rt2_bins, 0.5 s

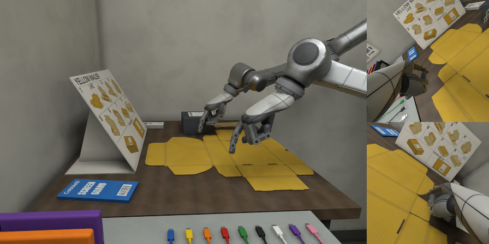R 782 -189 41, -8 -1 -100, 99 13 -8, 0, tips 27 86 102, 31 119 131, 5 44 70, -11 41 64. L 669 168 95, -12 -1 -99, -99 -11 12, 0, tips 27 -85 102, 31 -119 131, 5 -44 70, -11 -41 64. Base. Camera 772 759 315, 14 -96 -26, -99 -15 1

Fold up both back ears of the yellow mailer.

0 128 127 128 128 129 128 255 128 128 128 128 128 128 128 128 128 128 128 128 164 91 92 127 133 132 255 128 128 128 128 128 128 128 128 128 128 128 128 128 128 128
